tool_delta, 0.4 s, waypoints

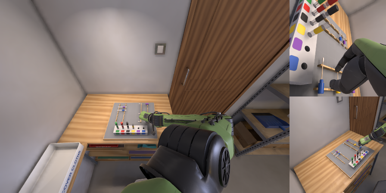R 5 664 427, 12 90 42, -90 -9 43, 11, tips 15 28 124, 15 65 126, 7 43 74, -10 40 66. Base. Head -51 44. Camera 759, 0 69 72, 100 0 0

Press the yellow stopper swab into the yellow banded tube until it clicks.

R451502539513519569501t500500501i499501500m500500499r500500499 B500500500
